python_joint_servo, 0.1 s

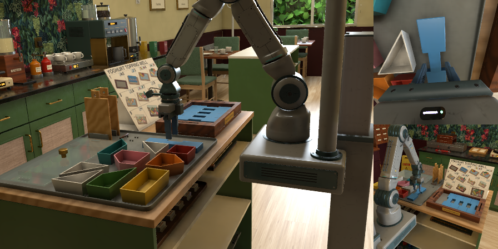R joints -11 24 -2 123 2 33 7, 466 65 60, 0 0 -100, 1 -100 0, 47. Torso joints 537. Base. Camera -136 1302 493, 38 -88 -28, -92 -39 -4
arm.servo_j([-0.188, 0.425, -0.037, 2.147, 0.031, 0.571, 0.115])
arm.gripper.move(0.047)
torso.move(0.537)
base.move(0.000, 0.000, 0.000)

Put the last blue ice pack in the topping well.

arm.servo_j([-0.187, 0.434, -0.034, 2.149, 0.035, 0.560, 0.113])
